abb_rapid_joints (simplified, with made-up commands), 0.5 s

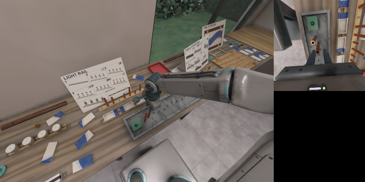R joints -24 29 65 118 -33 53 -72, 156 405 183, -1 0 -100, 1 100 0, 26. Torso joints 515. Base. Head 60 54. Camera -40 213 717, 29 51 -81, 87 -50 0
MoveAbsJ [-24.4,29.2,64.8,118.3,-32.9,53.4,-72.4], v10, fine, tool0;
g_MoveTo 25.7;
Set_torso [515.4];
Set_base [0.0,0.0,0.0];
Set_head [60.2,54.4];

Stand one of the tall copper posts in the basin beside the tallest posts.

MoveAbsJ [-48.2,39.0,56.9,102.3,-37.2,60.4,-60.6], v300, fine, tool0;
g_MoveTo 28.7;
